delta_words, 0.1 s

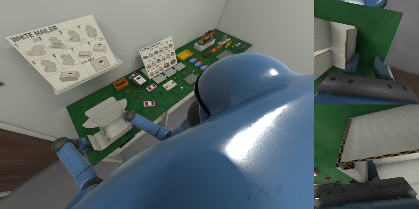R -251 831 376, -32 86 39, -77 0 -64, 13. L -500 828 131, 13 98 11, -75 17 -64, 46. Base. Camera 852, 0 86 51, 100 0 0

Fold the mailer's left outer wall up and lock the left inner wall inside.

R down 11 away 2 tipaway 1 tipleft 1 close 10 L right 11 up 19 away 11 tipnear 1 open 1 B500500500
